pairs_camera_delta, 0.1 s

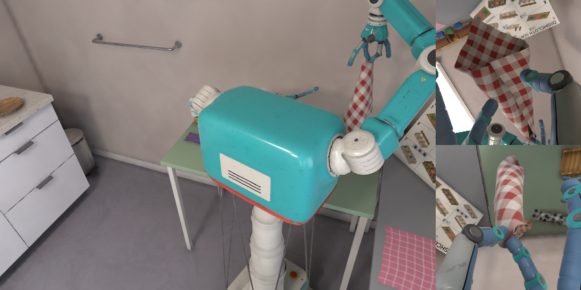R 530 -300 1160, 9 78 62, -27 -58 77, 0, tips 0 -8 121, 75 0 122, 0 3 119, -75 0 122. L 400 -153 1418, 94 30 -19, 29 -32 90, 39, tips 0 26 124, 96 0 108, 0 -26 123, -91 0 113. Base. Camera 1095, -9 -78 -62

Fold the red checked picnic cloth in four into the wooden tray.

R: position x=+0 y=+0 z=+0 thumb thumb_x=+0 thumb_y=+27 thumb_z=-24 index index_x=+1 index_y=+0 index_z=+0 middle middle_x=+0 middle_y=-33 middle_z=-35 ring ring_x=+0 ring_y=+0 ring_z=+0 | L: position x=+10 y=+1 z=+3 rotation rx=-7.1 ry=-1.7 rz=-1.7 index index_x=+0 index_y=+0 index_z=+0 middle middle_x=+0 middle_y=+0 middle_z=+0 ring ring_x=-3 ring_y=+0 ring_z=-3
